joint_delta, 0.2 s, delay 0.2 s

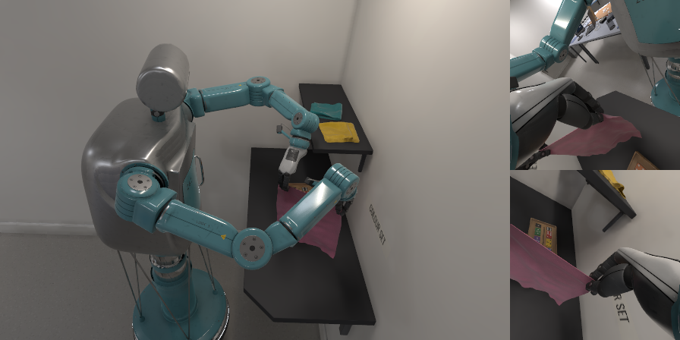R joints 78 21 -51 72 69 -77 -12, 615 -91 266, 0 0 -100, 62 78 0, 0, tips 17 44 124, 22 52 126, 5 40 121. L joints 102 23 -92 87 124 -67 -54, 448 7 276, 0 0 -100, 37 93 0, 0, tips 14 -43 124, 21 -53 125, 5 -52 125. Torso joints 318. Base. Camera 345 -793 961, 0 79 -61, 100 2 3

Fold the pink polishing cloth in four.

R491500498498494509500500t505538476i495469482m501494496 L490497498495493505498501t503484493i499511495m500505497 B500500500
